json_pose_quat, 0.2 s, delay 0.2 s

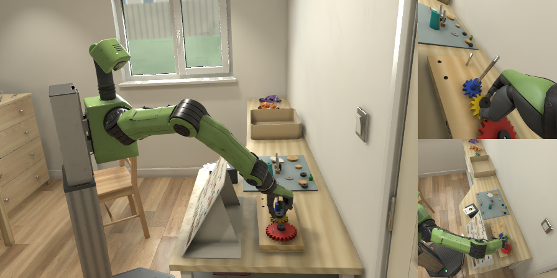R 514 -480 67, 1 1 -100, 100 10 1, 15, tips 16 27 125, 15 69 126, 6 45 70, -10 42 62. Base. Camera -103 -1413 737, 35 88 -32, 92 -39 -6
{"arm": {"position": [0.514, -0.480, 0.067], "rotation": [0.001, -0.671, -0.741, -0.007], "gripper": 0.015, "thumb": [0.016, 0.027, 0.125], "index": [0.015, 0.069, 0.126], "middle": [0.006, 0.045, 0.070], "ring": [-0.010, 0.042, 0.062]}, "base": [0.000, 0.000, 0.000]}

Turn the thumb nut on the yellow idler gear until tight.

{"arm": {"position": [0.515, -0.480, 0.067], "gripper": 0.013, "thumb": [-0.001, 0.030, 0.124], "index": [0.031, 0.065, 0.125], "middle": [0.006, 0.045, 0.069]}}
